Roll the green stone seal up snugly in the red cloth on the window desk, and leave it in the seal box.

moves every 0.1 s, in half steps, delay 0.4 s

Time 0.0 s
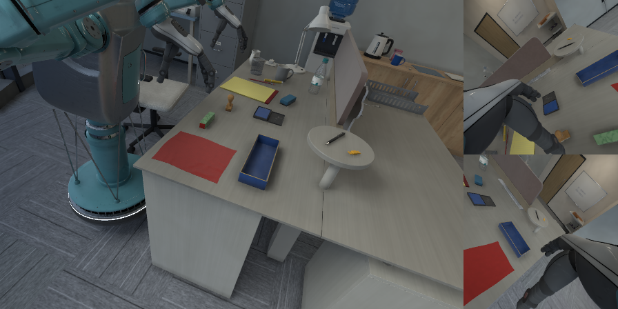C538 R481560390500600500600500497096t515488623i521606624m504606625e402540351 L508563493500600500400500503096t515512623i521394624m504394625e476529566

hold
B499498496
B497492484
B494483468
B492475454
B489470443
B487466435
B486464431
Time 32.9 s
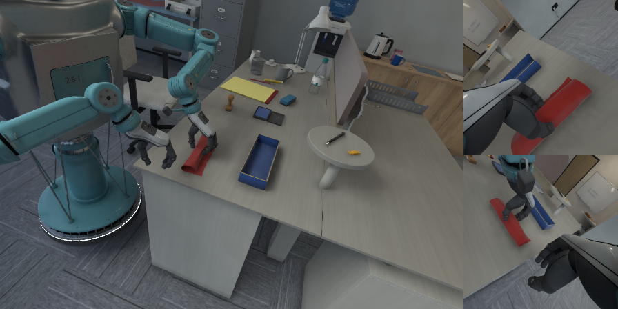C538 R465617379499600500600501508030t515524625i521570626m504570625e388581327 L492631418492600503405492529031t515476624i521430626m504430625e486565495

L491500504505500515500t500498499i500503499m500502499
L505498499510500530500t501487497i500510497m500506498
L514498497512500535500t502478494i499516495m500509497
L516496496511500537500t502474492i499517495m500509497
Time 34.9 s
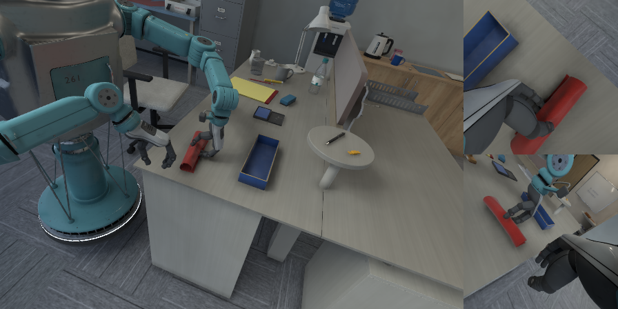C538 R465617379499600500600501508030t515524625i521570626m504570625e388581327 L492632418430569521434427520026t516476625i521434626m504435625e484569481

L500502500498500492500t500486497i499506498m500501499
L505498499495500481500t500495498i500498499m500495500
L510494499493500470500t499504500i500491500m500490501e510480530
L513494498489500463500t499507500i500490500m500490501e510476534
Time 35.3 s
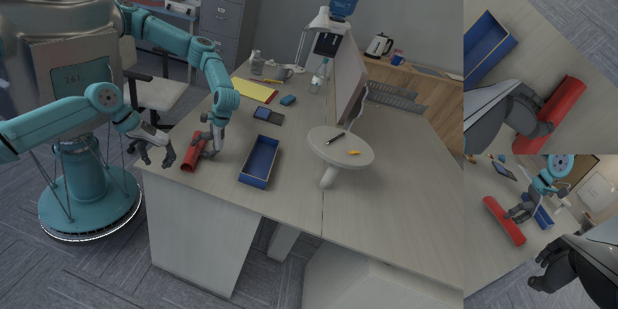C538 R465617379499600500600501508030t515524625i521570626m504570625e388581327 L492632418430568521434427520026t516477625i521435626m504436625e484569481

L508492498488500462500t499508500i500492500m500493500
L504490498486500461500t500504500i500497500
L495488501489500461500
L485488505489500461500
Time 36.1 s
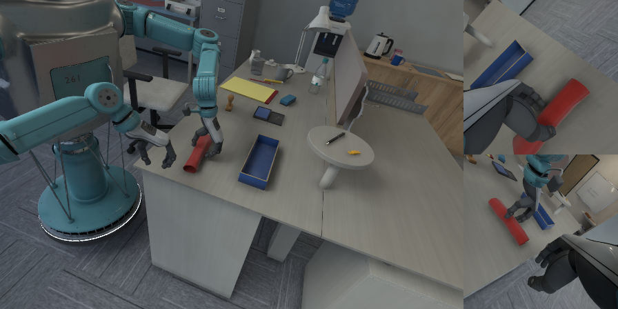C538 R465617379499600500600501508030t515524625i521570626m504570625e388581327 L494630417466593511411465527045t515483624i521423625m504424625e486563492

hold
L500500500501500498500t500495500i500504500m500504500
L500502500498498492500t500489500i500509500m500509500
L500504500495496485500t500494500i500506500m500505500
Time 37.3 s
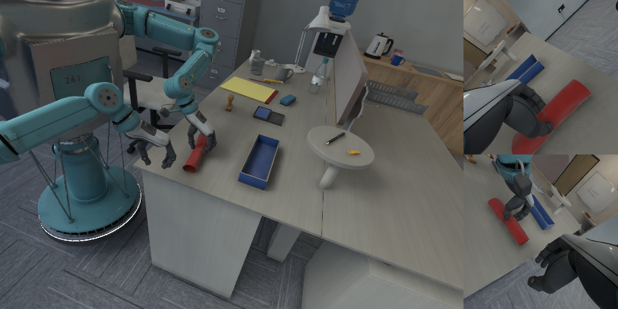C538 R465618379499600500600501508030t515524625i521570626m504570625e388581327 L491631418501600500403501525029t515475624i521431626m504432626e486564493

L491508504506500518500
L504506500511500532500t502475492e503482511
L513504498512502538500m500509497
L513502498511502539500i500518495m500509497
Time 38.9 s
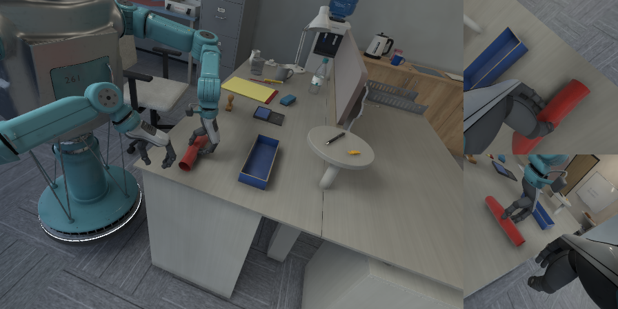C538 R465617379499600500600501508030t515524625i521570626m504570625e388581327 L491631419444582514421442520027t515476625i521434625m504435624e486565489

hold
Lt502479495i500509498
hold
L500504500498500492500t502482496i500506498m500501499
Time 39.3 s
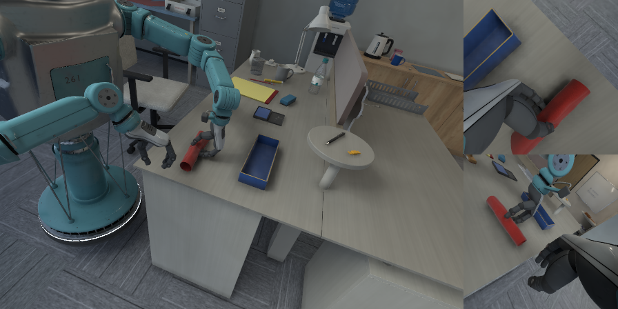C538 R465617379499600500600501508030t515524625i521570626m504570625e388581327 L492632418430569518434427517027t514477625i521435625m504436624e484567481

L505500499495500481500t501493498i500498499m500495500
L511498497492500472500t501503500i500491501m500490501
L514498497491500464500t501506500i500489501m500490501
L508494498491500462500t500507500i500491501m500493501
L504488498489500461500t500504500i500496500
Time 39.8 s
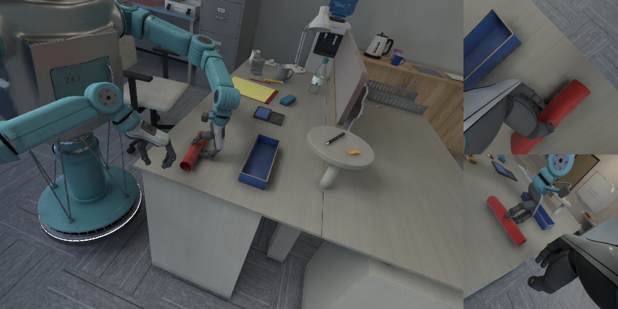C538 R465617379499600500600501508030t515524625i521570626m504570625e388581327 L492632418432572518431430518027t514477625i521435625m504435624e485567483

L495486501489500461500e506478529
L484488504491500462500
L484490504492500474500i500501500
L492496502
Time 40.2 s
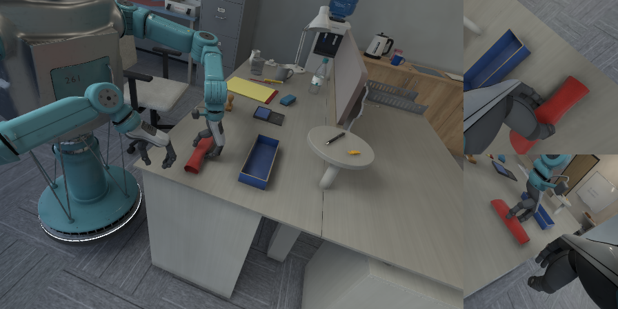C538 R465618379499600500600501508030t515524625i521570626m504570625e388581327 L495632417450585514417448521042t515482625i521424626m504425625e486564488

L500500500499500497500
hold
hold
L499510502498498485500t500495500i500505500m500505500
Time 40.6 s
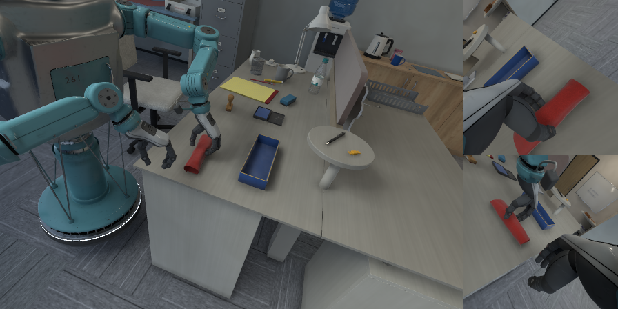C538 R465617379499600500600501508030t515524625i521570626m504570625e388581327 L494629418473596507407472524044t515483625i521423626m504424626e487561493

L497520501493496470500t500490500i500510500m500510500
L492518502491498462500t500488500i500512500m500512500
L489512503492500463500t500497499i500503499m500502499
L489508503495500474500t501487497i499509498m500505498
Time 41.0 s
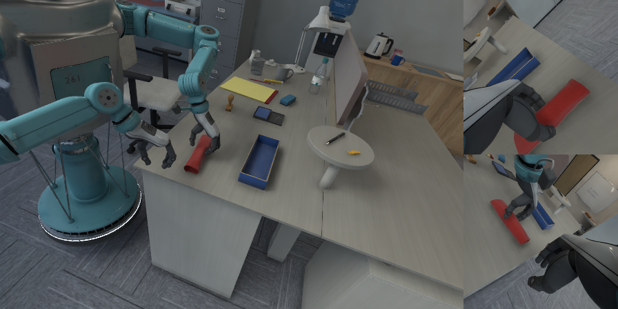C538 R465617379499600500600501508030t515524625i521570626m504570625e388581327 L494629418475597506406475524044t515483625i521424626m504424626e487561493

L492506502497500486500t502476493i499516495m501509497
Lt503471491i499520494m501511497
hold
L500502500m500511496
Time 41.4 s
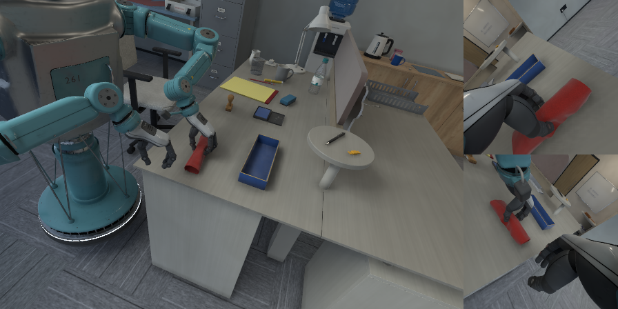C538 R465617379499600500600501508030t515524625i521570626m504570625e388581327 L494632418499600501403498524029t515476625i522432626m504432626e486564492

L500498500t503472490e501490498
L500488500
L504476500
L514462499
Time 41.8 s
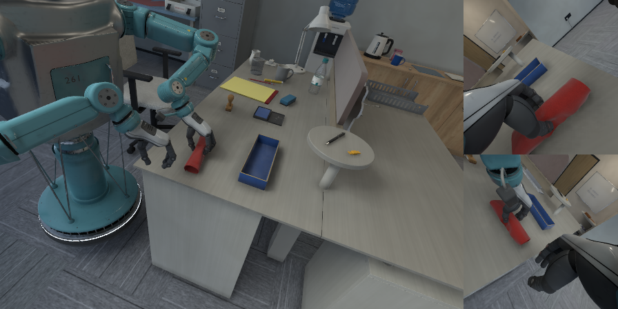C538 R465617379499600500600501508030t515524625i521570626m504570625e388581327 L493632418505600499403505524027t515474624i521432626m504432626e486565492

L528452500
L552448506500502500500t502473491
L576450513500504500500
L594460519500504500500t502474491i499519494e502470536
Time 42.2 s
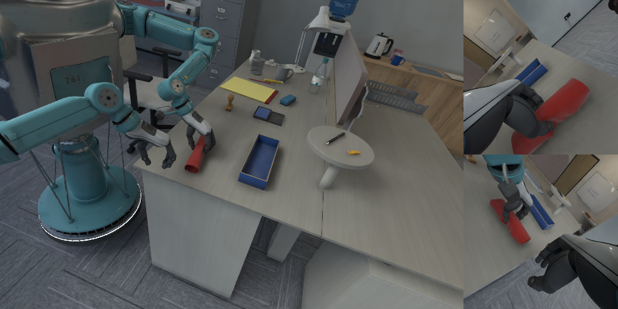C538 R465618379499600500600501508030t515524625i521570626m504570625e388581327 L493630418505600499403505524027t515474624i521432626m504432625e486563492

L600468521498504499500t502474492e500476535
L604474518498506499500t502475492e500484523
L605478512i499518495m501510497e499490509
L606482499500504500500e500496488
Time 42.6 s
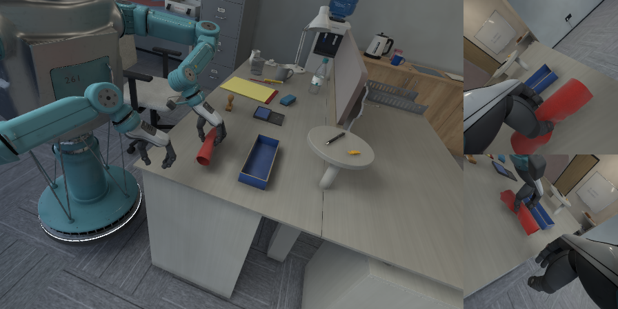C538 R465617379499600500600501508030t515524625i521570626m504570625e388581327 L506619420504600499403504525027t515475625i521432626m504433625e487556499

L603488485500506500500e500502465
L595500478498506499500t502476493e500510453
L583510475499504497500i499517495e498516441
L559524480499504497500t501477493m500509497e498522450
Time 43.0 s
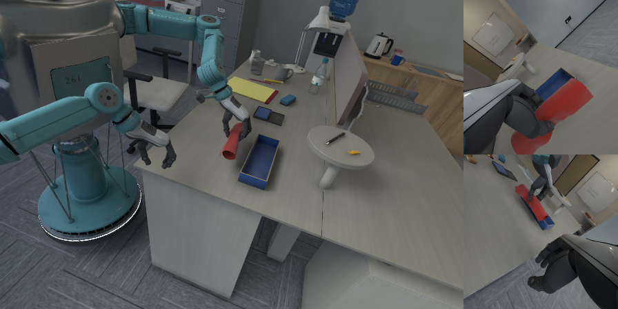C538 R465617379499600500600501508030t515524625i521570626m504570625e388581327 L528614423504600499404504528027t515475625i521432626m504433626e487553500

L535532484t501478494i499515496m500508497
L516524493
L505510496500500500500
hold
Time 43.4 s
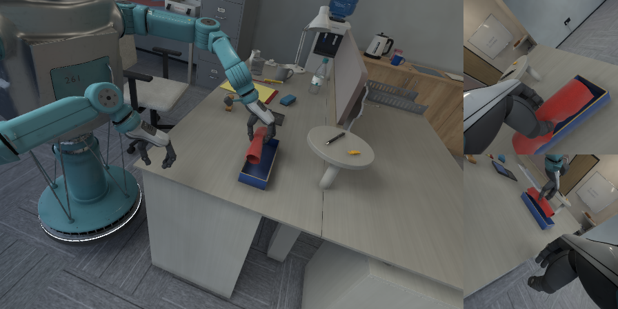C538 R465618379499600500600501508030t515524625i521570626m504570625e388581327 L545615419504600499405504532027t516475625i521433626m505433626e487555492

L498498499
Lt501478494
hold
hold
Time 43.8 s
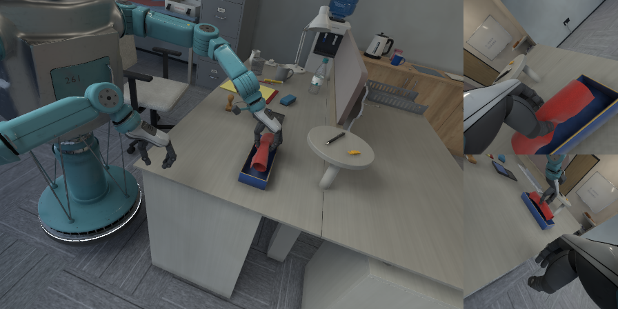C538 R465617379499600500600501508030t515524625i521570626m504570625e388581327 L550619417504600499406505533027t515476625i521433626m504433625e486559487

L501516498
L501534498
L498544499i499514496
L497542501
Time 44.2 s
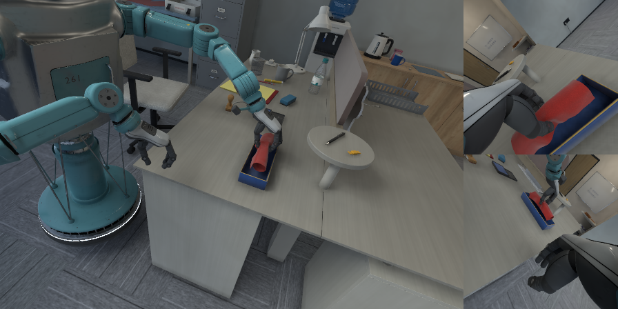C538 R465617379499600500600501508030t515524625i521570626m504570625e388581327 L550619417504600499406505533027t515476625i521433626m504433625e486559487

L497536501t501479495
L498528499
L500516500t501479494
hold
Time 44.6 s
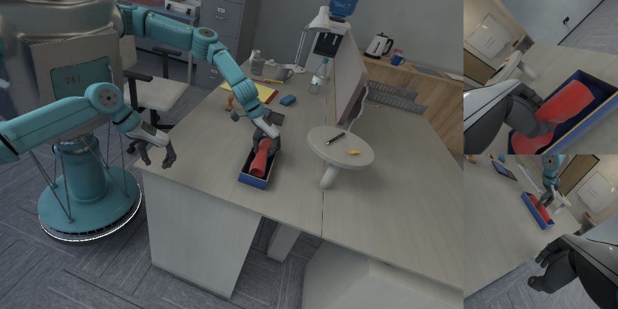C538 R465618379499600500600501508030t515524625i521570626m504570625e388581327 L550626417504600499406505533027t515476625i521433626m504433625e486562486

hold
Lt502478494i500515496
Lt502476493i500516495m500509497
Lt502479494i500514496m500507498
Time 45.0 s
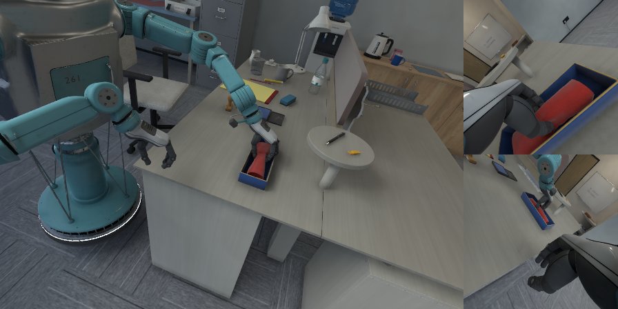C538 R465617379499600500600501508030t515524625i521570626m504570625e388581327 L550630417505600498406505533027t515476625i521433626m504433625e485565485

Lt501490497i500505498m500501499
L499500502t500502499i500495499m500493499
L500496500t500507500i500492500m500491500
L500488500t500508500i499491500m500491500
L500478500i500495500m500492501
L500468500t500505500m500493500
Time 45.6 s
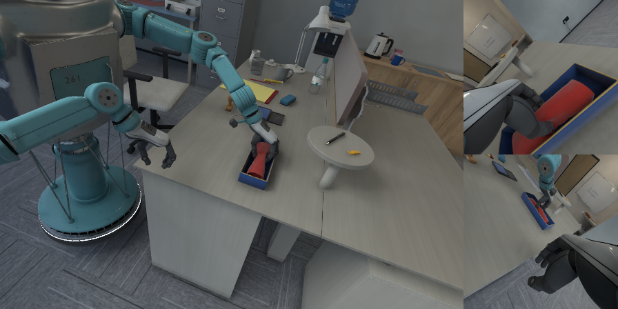C538 R465618379499600500600501508030t515524625i521570626m504570625e388581327 L549631417504600499406505533029t515475624i522431626m504432625e485565485

L500458500t500501500i500501500m500498500e504472505
L497446501m500502500e505464510
L493434503t500499500e504462516
L478430510e505460531
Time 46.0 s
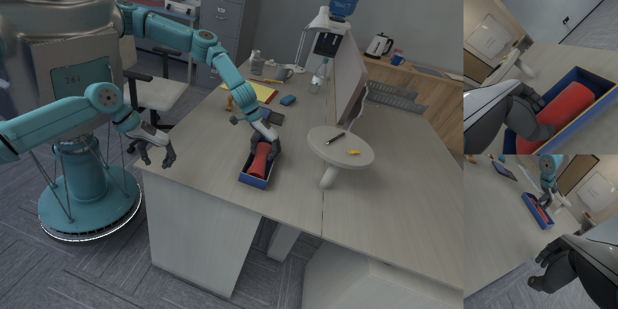C538 R465617379499600500600501508030t515524625i521570626m504570625e388581327 L549627417505600498406505533044t515482624i521424626m504423625e486564486

L453428516
L432440524
L421452527
L421464527
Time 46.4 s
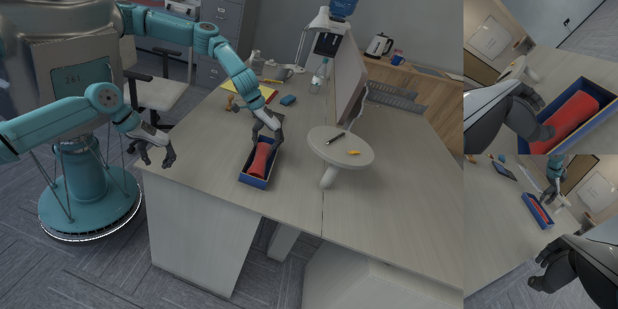C538 R465617379499600500600501508030t515524625i521570626m504570625e388581327 L548615417505600498406505533044t515483624i521425626m504424625e486557488

L432474524e496478542
L452482518
hold
L495498501
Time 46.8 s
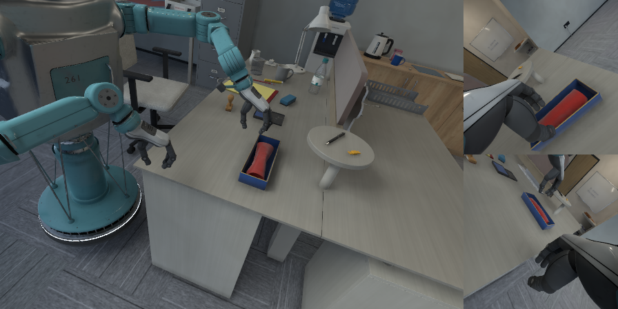C538 R465618379499600500600501508030t515524625i521570626m504570625e388581327 L534604422505600498406505533043t515483624i521425626m504424625e487550500

hold
hold
hold
hold
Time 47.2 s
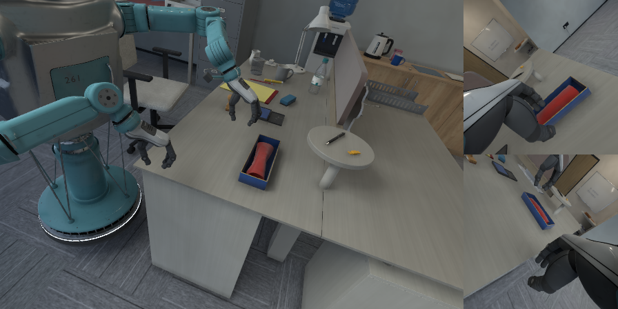C538 R465617379499600500600501508030t515524625i521570626m504570625e388581327 L526600425505600498406505533043t515483624i521425626m504424625e486547506

L500502500
hold
hold
hold
